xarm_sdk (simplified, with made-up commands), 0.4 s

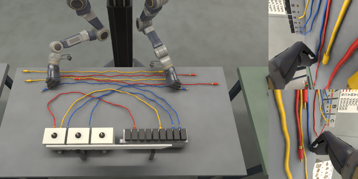R 411 -415 13, 41 -61 -68, 85 53 4, 0, tips 14 40 126, 16 56 127, 6 44 64, -10 41 57, -22 41 52. L 423 353 13, 20 71 -68, -97 24 -4, 0, tips 14 -38 125, 16 -55 127, 6 -44 64, -10 -42 57, -22 -41 52. Base. Camera 1076 81 1202, -47 1 -88, 1 100 0
right.set_servo_cartesian([411.3, -415.3, 12.8, 176.8, 47.0, 119.5])
right.set_gripper_position(0)
right.move_thumb(14.0, 40.3, 125.7)
right.move_index(16.2, 56.2, 126.8)
right.move_middle(6.5, 43.7, 63.6)
right.move_ring(-9.5, 40.8, 57.0)
right.move_little(-21.5, 40.6, 51.8)
left.set_servo_cartesian([423.2, 353.0, 12.8, -176.9, 47.2, -101.5])
left.set_gripper_position(0)
left.move_thumb(14.3, -38.2, 125.3)
left.move_index(16.0, -55.1, 126.5)
left.move_middle(6.2, -44.0, 63.8)
left.move_ring(-9.7, -41.6, 57.1)
left.move_little(-21.8, -41.2, 51.7)
base.move(0.0, 0.0, 0.0)

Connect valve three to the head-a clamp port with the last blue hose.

right.set_servo_cartesian([412.6, -413.1, 13.2, 176.9, 46.9, 120.0])
right.move_thumb(17.0, 61.9, 117.9)
right.move_index(20.1, 32.5, 117.6)
right.move_middle(6.5, 44.4, 63.3)
right.move_ring(-10.7, 43.0, 55.8)
right.move_little(-21.7, 42.1, 50.5)
left.set_servo_cartesian([425.6, 354.4, 13.5, -176.9, 47.1, -101.5])
left.move_thumb(15.3, -50.3, 121.4)
left.move_index(18.2, -41.2, 122.6)
left.move_middle(6.2, -45.0, 62.5)
left.move_ring(-10.7, -42.9, 55.5)
left.move_little(-21.4, -41.2, 51.6)
